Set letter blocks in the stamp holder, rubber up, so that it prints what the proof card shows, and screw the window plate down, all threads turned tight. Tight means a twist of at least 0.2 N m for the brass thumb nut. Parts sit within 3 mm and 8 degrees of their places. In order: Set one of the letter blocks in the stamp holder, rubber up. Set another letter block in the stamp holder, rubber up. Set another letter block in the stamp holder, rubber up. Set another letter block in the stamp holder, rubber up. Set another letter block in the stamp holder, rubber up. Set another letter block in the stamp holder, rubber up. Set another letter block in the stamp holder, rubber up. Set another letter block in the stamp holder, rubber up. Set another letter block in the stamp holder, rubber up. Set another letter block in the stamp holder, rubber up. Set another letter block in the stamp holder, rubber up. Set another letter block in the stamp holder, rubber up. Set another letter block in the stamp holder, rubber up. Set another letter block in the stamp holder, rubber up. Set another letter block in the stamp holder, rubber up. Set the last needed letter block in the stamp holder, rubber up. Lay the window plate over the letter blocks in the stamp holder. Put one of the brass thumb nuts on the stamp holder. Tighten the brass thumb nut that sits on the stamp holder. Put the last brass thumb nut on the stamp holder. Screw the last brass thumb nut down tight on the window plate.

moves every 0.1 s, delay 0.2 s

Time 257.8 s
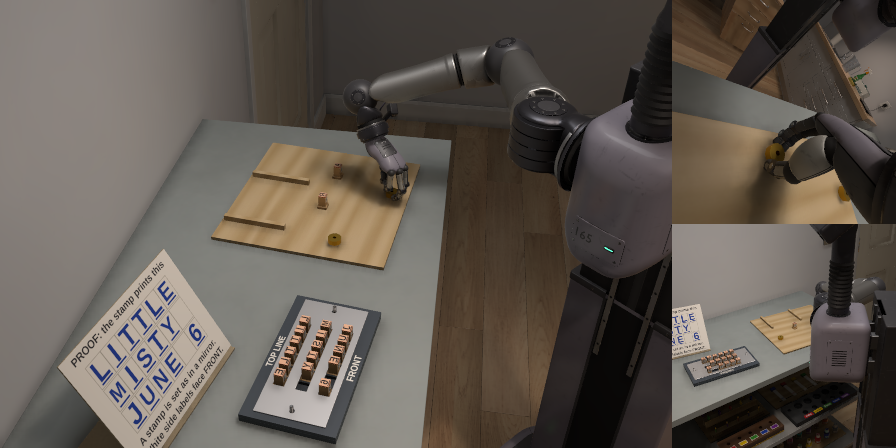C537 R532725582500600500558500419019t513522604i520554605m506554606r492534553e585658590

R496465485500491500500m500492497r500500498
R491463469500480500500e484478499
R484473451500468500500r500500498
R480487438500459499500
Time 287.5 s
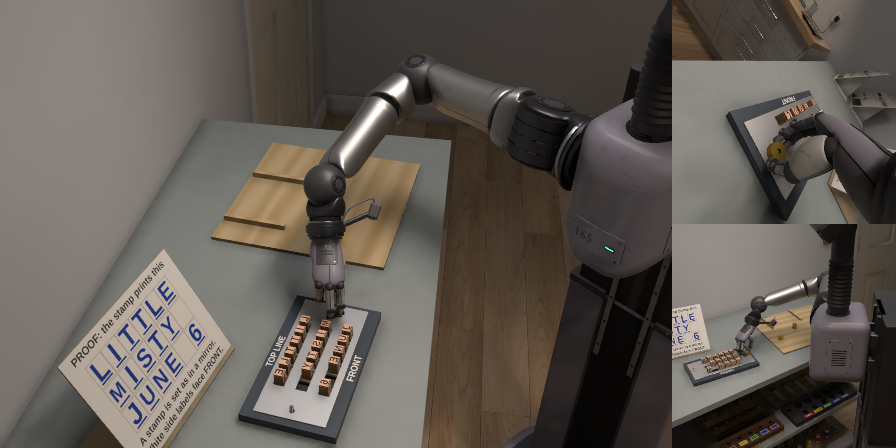C537 R503722494501600501485501401018t512525603i521556605m505556605r492536548e545659577

R503499500500549501500e507513503
R502499499500551501500e498516497
R502499499500555501500
R503499498501560501500
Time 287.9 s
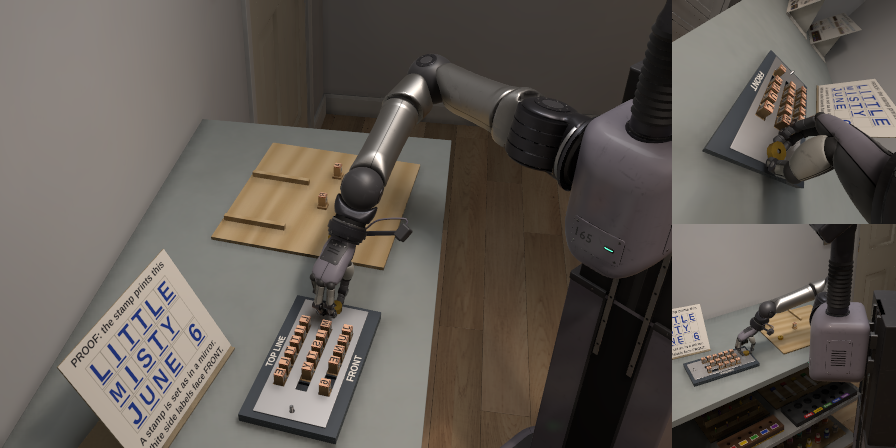C537 R504722494501600500431501428018t512525603i521556605m505556605r492536548e548663578

R502499498501564501500
R502499498501567502500
R502498499502568502500
R501499499502569501500
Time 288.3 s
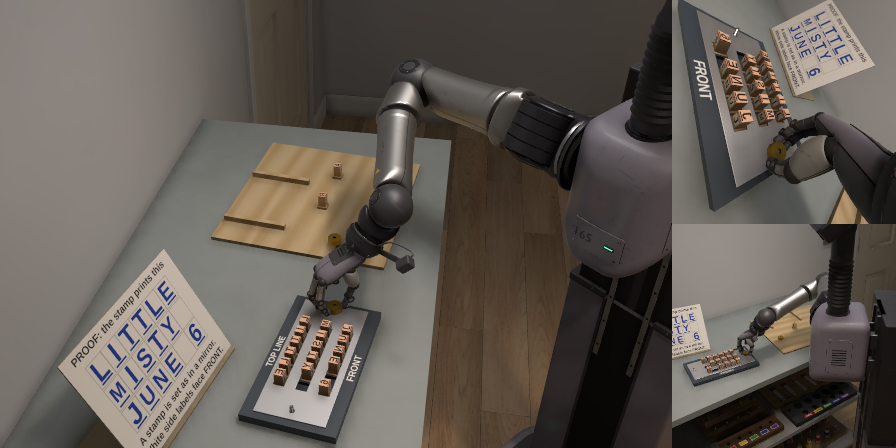C537 R504722493502600499400502494018t512525603i521556605m505556605r492536548e532654565

R500498499502569501500
R499498500502563501500
R500498500501543501500
Rt503512497m500495497r500500499
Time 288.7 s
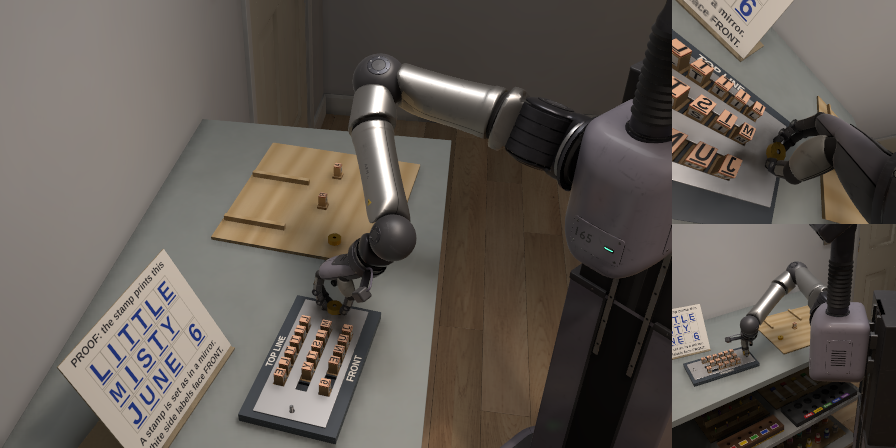C537 R503722493500600499430501571018t513524604i520555605m505555605r492536548e520646542

R501498500500506500500
hold
hold
R501499500500499500500t501509498i499496499m500496499
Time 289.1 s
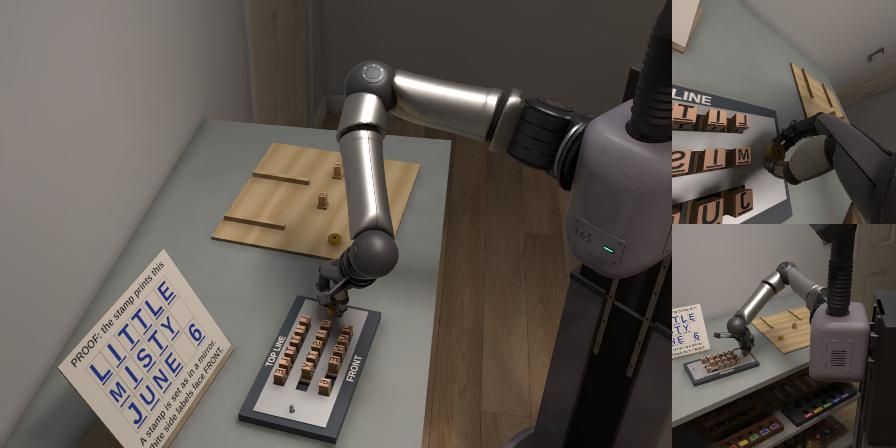C537 R503722493500600500452500588019t513523604i520554605m505555604r492536547e519645539

R501499500500497500500t500503500i500499500m500499500
R501499500500494500500t500499500i500501500m500501500
R501499499500488500500t500498500i500502500m500502500
R502499498500471500500t500497500i500503500m500503500
